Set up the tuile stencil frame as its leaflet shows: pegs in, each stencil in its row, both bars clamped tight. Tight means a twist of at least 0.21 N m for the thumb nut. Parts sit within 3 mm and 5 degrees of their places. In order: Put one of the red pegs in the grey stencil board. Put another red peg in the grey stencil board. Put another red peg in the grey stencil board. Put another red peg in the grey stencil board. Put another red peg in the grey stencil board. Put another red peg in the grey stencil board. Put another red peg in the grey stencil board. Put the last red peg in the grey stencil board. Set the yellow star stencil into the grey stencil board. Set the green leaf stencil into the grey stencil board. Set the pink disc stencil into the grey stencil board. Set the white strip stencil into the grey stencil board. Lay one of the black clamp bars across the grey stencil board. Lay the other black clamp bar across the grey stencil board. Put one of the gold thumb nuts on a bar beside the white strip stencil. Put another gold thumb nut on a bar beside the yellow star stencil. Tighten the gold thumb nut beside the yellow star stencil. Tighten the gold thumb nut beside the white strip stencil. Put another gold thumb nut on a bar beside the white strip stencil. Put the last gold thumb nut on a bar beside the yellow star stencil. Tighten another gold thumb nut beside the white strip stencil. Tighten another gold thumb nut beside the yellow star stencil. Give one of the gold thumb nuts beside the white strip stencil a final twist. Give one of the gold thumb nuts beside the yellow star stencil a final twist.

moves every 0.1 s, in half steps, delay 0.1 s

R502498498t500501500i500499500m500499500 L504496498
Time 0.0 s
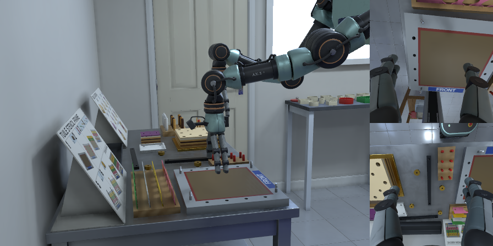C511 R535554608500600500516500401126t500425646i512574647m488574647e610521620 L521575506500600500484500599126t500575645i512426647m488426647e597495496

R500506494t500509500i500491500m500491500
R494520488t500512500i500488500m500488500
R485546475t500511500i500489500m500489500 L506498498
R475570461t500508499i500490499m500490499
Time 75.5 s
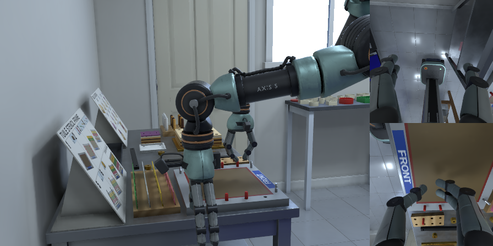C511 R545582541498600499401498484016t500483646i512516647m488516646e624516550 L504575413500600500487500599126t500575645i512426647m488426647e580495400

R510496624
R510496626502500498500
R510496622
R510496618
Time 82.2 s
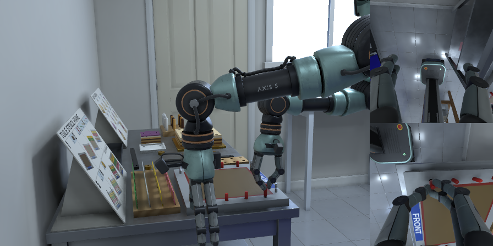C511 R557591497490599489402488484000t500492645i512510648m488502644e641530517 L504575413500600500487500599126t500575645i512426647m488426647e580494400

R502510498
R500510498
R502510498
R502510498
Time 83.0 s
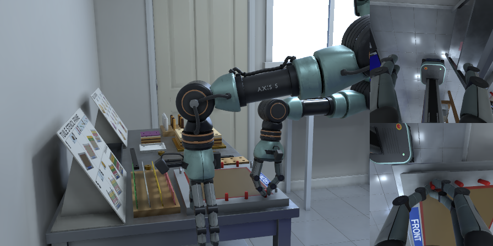C511 R557596497490599489402488485000t500492645i512510648m488502644e641530516 L504575413500600500487500599126t500575645i512426647m488426647e580494400

R502498500
hold
hold
hold
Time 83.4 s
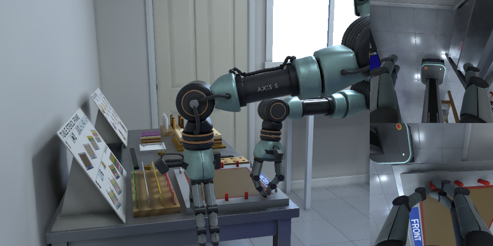C511 R557596497490599489402488485000t500492645i512510648m488502644e641530516 L504575413500600500487500599126t500575645i512426647m488426647e580494400

hold
R502502500t500503499i500493497m500499500 L507494480500506500500t500492500i500509500m500509500
Rt500501500i500499500m500500501 L511490456502514500500t500488500i500512500m500512500
R502502500t500498500i500501500m500502500 L517484421502526502500t500489500i500511500m500511500
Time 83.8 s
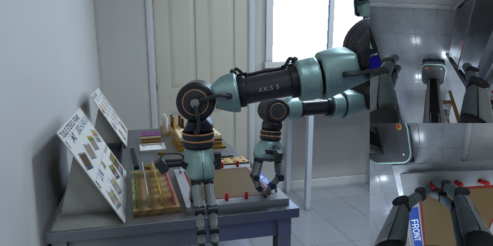C511 R557596497490599489402488485000t500492645i512510648m488503645e641530516 L505574410500600500490500599122t500571646i512431647m488431647e581495400

R502500500t500497500i500503500m500503500 L520478393502536502500t500491500i500511500m500511500
R502484498t500496500i500503500m500505500 L522476377502540502500t500493500i500511500m500511500
R502462498t500492500i500507499m500509501 L524474371502542502500t500494500i500511500m500511500
R502430498t500494500i500505499m500509501 L524474371502544502500t500494500i500511500m500511500
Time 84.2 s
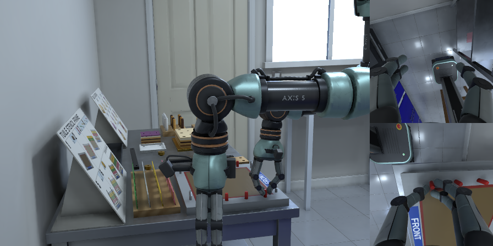C511 R557594497490599489402488485005t500488646i512514648m488506645e641530516 L508570388499600502515498599096t500559646i512446647m488446647e588506391

R504404502i500503499m500508501 L524474371502544504500t500493500i500511500m500511500
R506388510502500496500i500500499m500505501 L525474367502544504500t500493500i500511500m500511500
R509390522506500494500m500503501 L524474369502542504500t500492500i500511500m500511500
R515398539510500490500 L522472369502544504500t500491500i500512500m500512500
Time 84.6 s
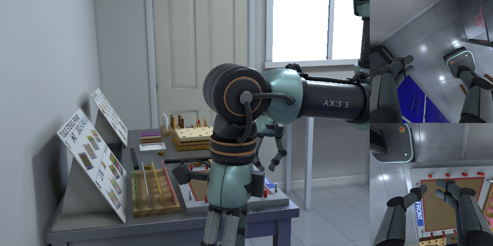C511 R557574499491599490402489484016t500483646i512517647m488515646e640529521 L513565361497600504545498589076t500551646i512458647m488458647e593511375

R518414551514500486500 L522474373502542504500t500491500i500512500m500512500
R514436547512500488500m500501500 L522474375500542504500t500491500i500512500m500512500
R509460534508500492500 L520476385500538504500t500491500i500513500m500513500
R505480518 L517480409500530504500t500489500i500513500m500513500
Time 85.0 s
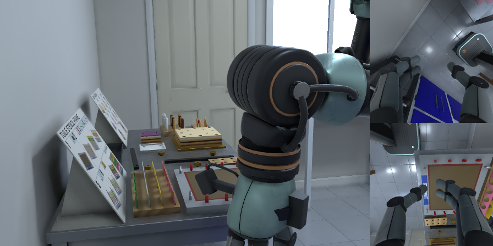C511 R560559508498600498401497484016t500483646i512517647m488516647e633526534 L517560334495600506570499572051t500540646i512472647m488472647e596507357

R502492506 L514488440500520502500t500488500i500512500m500512500
L509494472500510502500t500487499i500506499m500506499
Lt500487499i500504499m500504499
Lt500487500
